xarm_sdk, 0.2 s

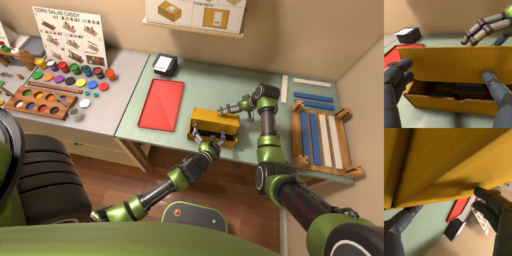R 618 -47 102, -12 76 -64, -49 51 70, 80, tips 0 -49 145, 12 49 147, -12 47 147. L 482 17 140, 94 14 -31, 9 -98 -17, 110, tips 0 64 145, 12 -63 147, -12 -63 147. Base. Camera 95 13 891, 45 10 -89, 21 -98 0
right.set_servo_cartesian([617.9, -46.8, 101.8, 132.5, 18.4, -155.1])
right.set_gripper_position(538)
right.move_thumb(0.0, -48.7, 145.5)
right.move_index(11.5, 48.9, 146.8)
right.move_middle(-11.5, 47.5, 146.7)
left.set_servo_cartesian([481.9, 17.3, 139.6, -151.1, -69.5, -22.0])
left.set_gripper_position(743)
left.move_thumb(0.0, 64.5, 145.0)
left.move_index(11.5, -62.8, 147.0)
left.move_middle(-11.5, -62.9, 147.0)
base.move(0.0, 0.0, 0.0)

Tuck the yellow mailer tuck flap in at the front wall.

right.set_servo_cartesian([617.0, -47.2, 101.0, 133.6, 20.6, -153.3])
right.move_thumb(0.0, -49.3, 145.4)
right.move_index(11.5, 47.9, 146.8)
right.move_middle(-11.5, 48.2, 146.7)
left.set_servo_cartesian([481.2, 17.1, 135.1, -150.7, -69.5, -22.1])
left.set_gripper_position(734)
left.move_thumb(0.0, 63.3, 145.5)
left.move_index(11.5, -63.2, 147.0)
left.move_middle(-11.5, -63.3, 146.9)
base.move(0.0, 0.1, 0.0)
